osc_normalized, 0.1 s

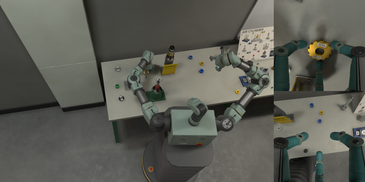R 486 -216 1209, 49 0 -87, -39 -89 -22, 59, tips 0 -37 146, 32 19 146, -33 19 146. L 628 262 835, 0 0 -100, 57 82 0, 66, tips 0 40 147, 36 -21 146, -36 -21 146. Base. Camera -536 380 2692, 47 -2 -88, 0 -100 2

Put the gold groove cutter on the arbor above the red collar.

[0.000, 0.000, 0.000, 0.000, 0.000, 0.000, 0.17, 0.000, 0.000, 0.000, 0.000, 0.000, 0.000, 0.000, 0.000, 0.000, 0.000, 0.000, 0.000, 0.000, 0.000, 0.000, 0.20, 0.000, -0.009, 0.000, 0.000, 0.000, 0.000, 0.000, 0.000, 0.000, 0.000, 0.000, 0.000]
